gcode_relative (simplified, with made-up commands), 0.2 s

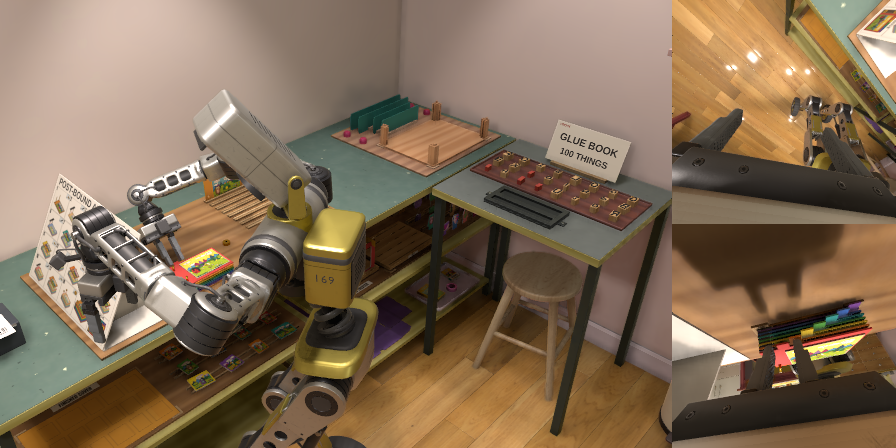R 456 -156 64, -57 32 -76, -50 -86 1, 26. L 271 378 329, 0 0 -100, 0 -100 0, 110. Base. Camera -422 1243 1185, 23 -81 -54, -96 -27 -1

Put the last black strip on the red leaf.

T1 G91 G1 X0.0 Y0.0 Z0.0 A0.0 B0.0 C0.0 S31.4
